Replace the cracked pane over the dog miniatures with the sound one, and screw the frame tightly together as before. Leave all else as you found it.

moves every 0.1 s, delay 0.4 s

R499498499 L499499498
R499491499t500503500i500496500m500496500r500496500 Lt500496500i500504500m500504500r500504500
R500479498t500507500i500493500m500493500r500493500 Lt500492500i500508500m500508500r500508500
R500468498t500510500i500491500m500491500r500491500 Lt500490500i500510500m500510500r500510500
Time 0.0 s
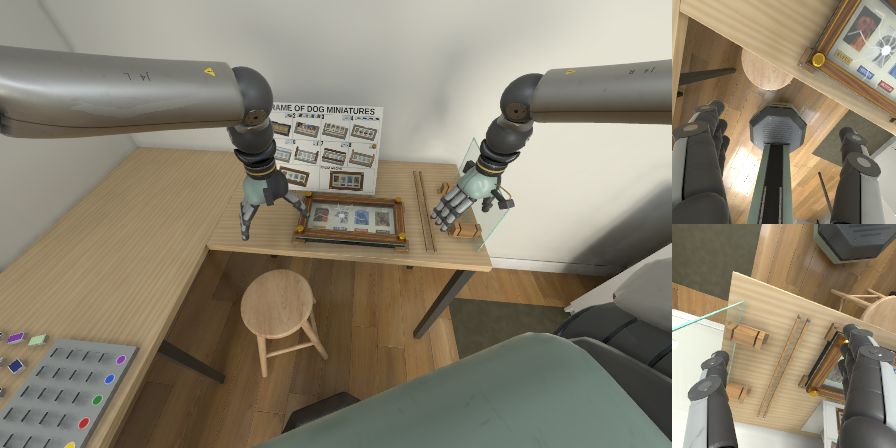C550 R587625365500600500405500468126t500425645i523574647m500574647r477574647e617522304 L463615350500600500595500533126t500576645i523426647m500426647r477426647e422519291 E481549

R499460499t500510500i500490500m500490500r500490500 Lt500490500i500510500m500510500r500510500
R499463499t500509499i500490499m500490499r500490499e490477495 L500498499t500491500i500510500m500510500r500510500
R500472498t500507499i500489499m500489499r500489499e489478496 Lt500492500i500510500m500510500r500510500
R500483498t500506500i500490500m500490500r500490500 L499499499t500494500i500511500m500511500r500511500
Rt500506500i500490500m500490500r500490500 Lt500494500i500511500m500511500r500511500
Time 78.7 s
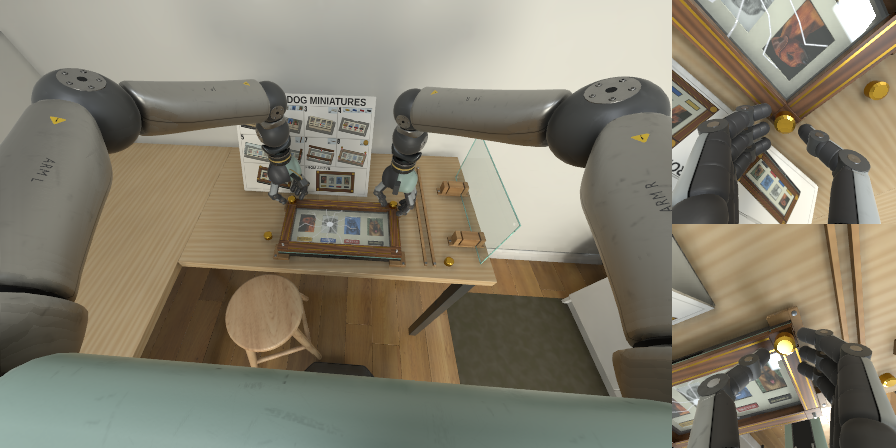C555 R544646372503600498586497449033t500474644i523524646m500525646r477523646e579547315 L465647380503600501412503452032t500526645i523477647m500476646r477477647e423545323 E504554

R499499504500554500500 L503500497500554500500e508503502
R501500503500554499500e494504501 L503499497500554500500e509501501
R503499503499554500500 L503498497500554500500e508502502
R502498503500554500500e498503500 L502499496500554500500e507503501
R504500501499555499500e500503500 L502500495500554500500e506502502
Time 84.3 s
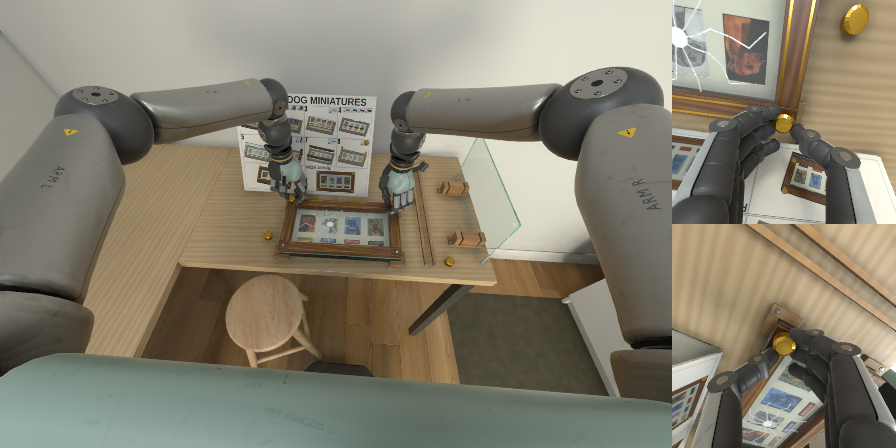C555 R543647373502600497560497420011t500486643i523515646m500514646r477511645e576542315 L465648380503600500401503489015t500516644i523487646m500483647r477489645e423552323 E504554

R505499500501445501500r500499500e499493499 L502499495500446500500e504501502
R504499501501445501500 L503499495500446500500t500493497e504505502
R503499502501449501500 L503499496500450499500e502508501
R501499501500468501500 L503499497500468499500e502508500
R499499500500489500500 Lt500492497
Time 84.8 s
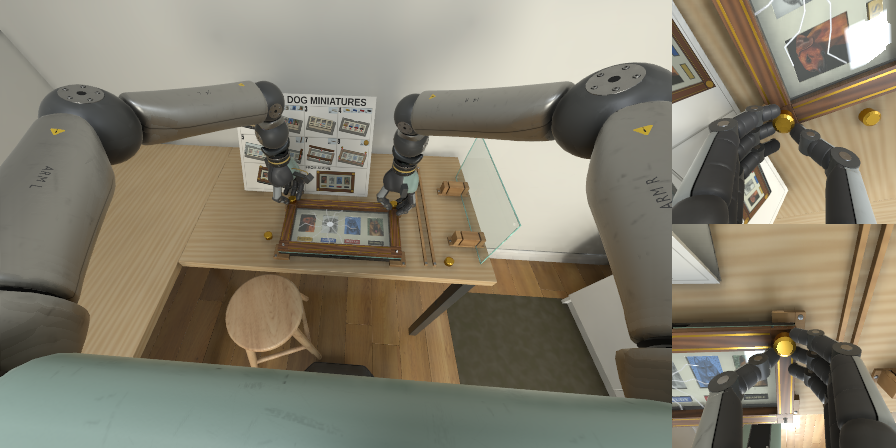C555 R545647372504600500599496511011t500486643i523515646m500515646r477511645e579541315 L463648379501600503459503409015t500516644i523487646m500483647r477489645e420551322 E504554

Rt500505498i500494498m500494498r500501500
Lt500492497i500504498m500507498
Rt500504499i500496498m500496499 Lt500494498i500503499m500506498
Rt500501500i500499500m500499500 Lt500498499i500501499m500502499
R498499499500501501500t500500499i500501500m500501500 L502499500501502500500t500501500i500500501m500499500
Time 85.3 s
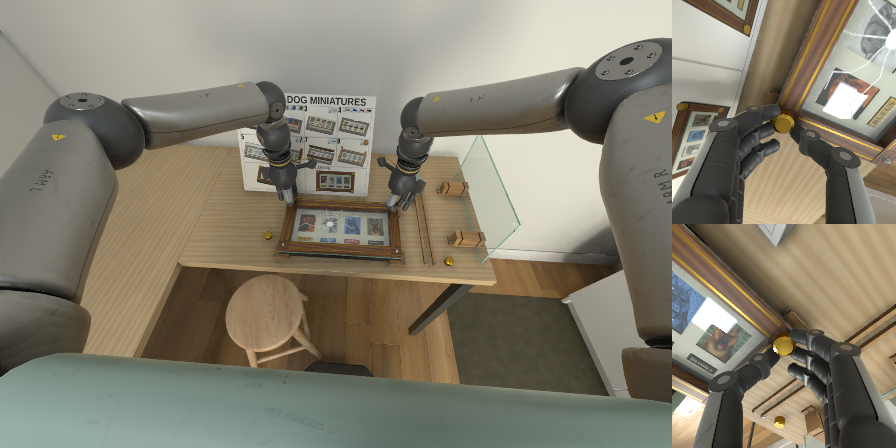C555 R547647373503600502569496572011t500486644i523515646m500515646r477510645e578536314 L463648378499600502527502404015t500516644i523487646m500483647r477489645e419553322 E504554

R498499499500502501500t500499500 Li500499500r500499500
R499500499500504500500i500501500r500501500 L502499500500504500500t500501500i500499500m500499500r500498500
R498499499500510500500t500499500m500501500 L502498500500510500500t500501500i500499500m500499500
R498498499500518500500t500497500i500503500m500503500r500503500 L501497501501519500500t500503500i500497500m500497500r500496500
R497497498500533500500t500492500i500506500m500507500r500509501 L501497501501534500500t500507500i500492500m500493500r500491501
R496497498500547500500t500489501i500506500m500508500r500510502 L501497502500547500500t500508500i500492500r500491501e506490503
R496498498499553499500t500492501m500505500r500508502 L501498502500553500500m500497499r500492501
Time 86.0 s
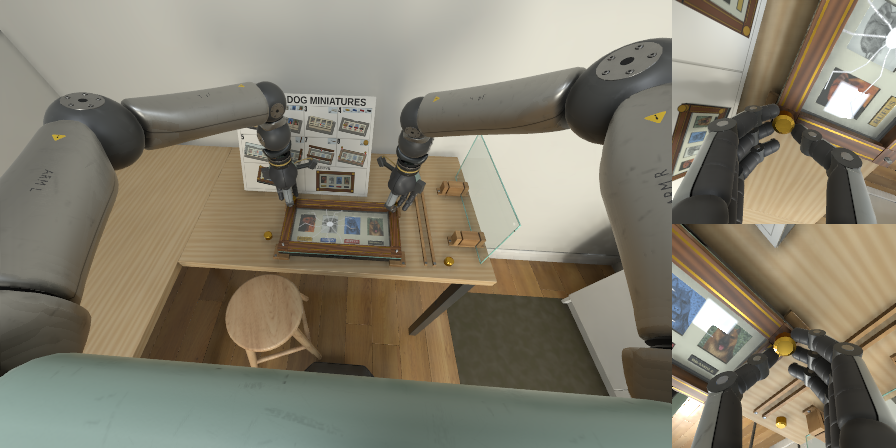C555 R547647373503600502571497571014t500485644i523517647m500516646r477511645e578536314 L463648378499600503524503403019t500518644i523485646m500481647r477489645e420553322 E504554

R496499499499555499500t500496501m500501500r500505501 L501499502500554500500t500503501
R495499500500554500500r500503500 L502499502500554500500m500501500r500497501e511489503
R497499501500554499500 L502499501500554500500i500499500
R497499502499555499500 L503498500500555500500
R497500502499555500500 L503500499500555500500
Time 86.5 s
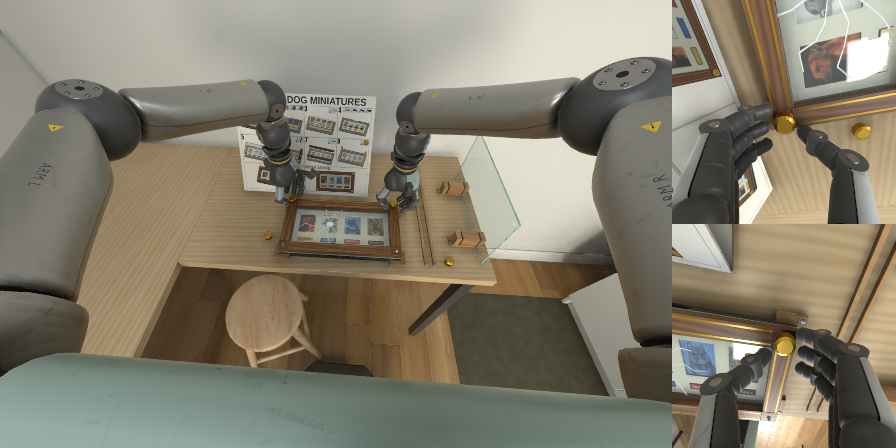C555 R545646372503600500600497509031t500476645i523523647m500524647r477521646e578541315 L464647379501600503457503410033t500525645i523478646m500475647r477479646e420549323 E504554

R498499503500554500500e495511500 L504499500500554500500
R499500503500554499500e493507502 L504499499500554500500e513499502
R500499504499554499500e492504502 L504498498501554500500e510503503
R501498504499554500500e493503501 L502499496501554500500e507503501
R501499503500555500500e498506501 L502500496500555500500e507504501
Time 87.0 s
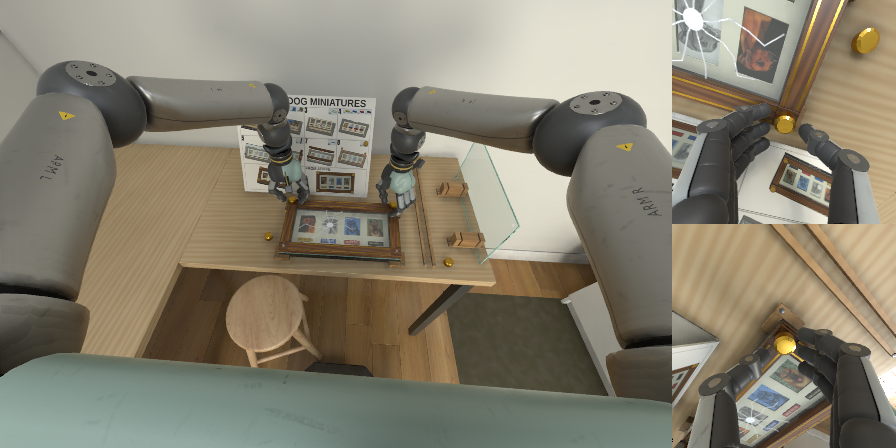C555 R543647373502600497558497419032t500474645i523524647m500524647r477524646e577550315 L465648380503600500400503492033t500526645i523476646m500476647r477476647e426544323 E504554

R503499502500555499500e499505500 L502499496500554500500e509503501
R504499502499554499500 L502499495500554500500e507501501
R504499502499554500500e501503500 L501499495500555500500e506501502
R504500500500555500500e504502500 L500499495500555500500e505503501
R505498500500555499500e505502499 L500499495501554500500e502500501
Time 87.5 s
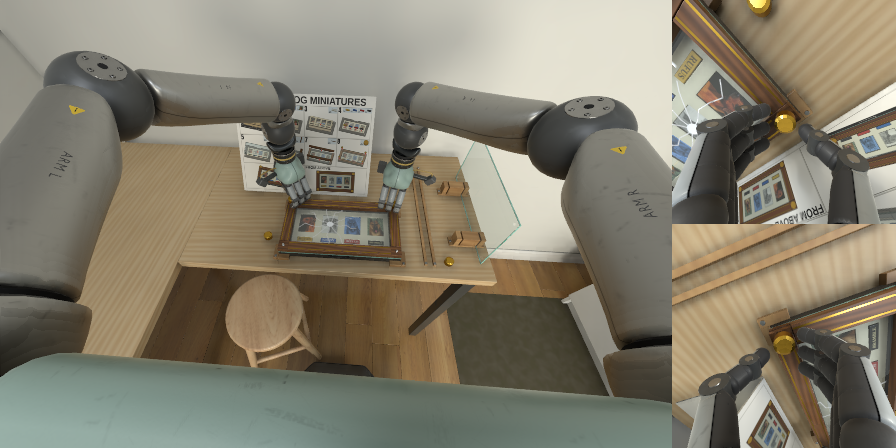C555 R543646376498600497459497409032t500474645i523524647m500524647r477524646e577551315 L467647380502600498442503582033t500526645i523476646m500476647r477476647e429542324 E504554

R506499498499555500500e505504499 L499500495501554500500e502499500
R505498498500554500500e506502499 L498499496500555500500e501499500
R504499496500554500500e504498499 L497498496500554500500e498502499
R504499495499555500500e503498499 L497499497500554500500e498504500
R503499495499555500500e502500499 L496499497500555500500
